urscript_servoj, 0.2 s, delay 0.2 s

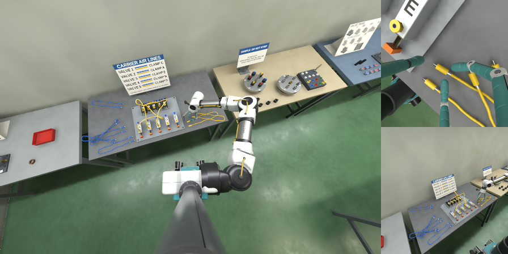R joints 89 25 -117 95 99 -52 131, 541 -9 47, -11 24 -96, 39 -88 -26, 45, tips 0 -47 200, 17 10 199, -17 10 199. Torso joints 503. Base. Head -2 69. Camera 34 -8 1142, 36 -1 -93, -4 -100 0
servoj([1.5490, 0.4326, -2.0478, 1.6634, 1.7235, -0.9051, 2.2831])
rq_move(190)
set_thumb([0.000, -0.047, 0.200])
set_index([0.017, 0.010, 0.199])
set_middle([-0.017, 0.010, 0.199])
set_torso([0.503])
set_base([0.000, 0.000, 0.0000])
set_head([-0.0370, 1.2000])

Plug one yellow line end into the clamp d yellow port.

servoj([1.5337, 0.4292, -2.0551, 1.6544, 1.7085, -0.8900, 2.2842])
set_thumb([0.000, -0.046, 0.199])
set_index([0.018, 0.010, 0.199])
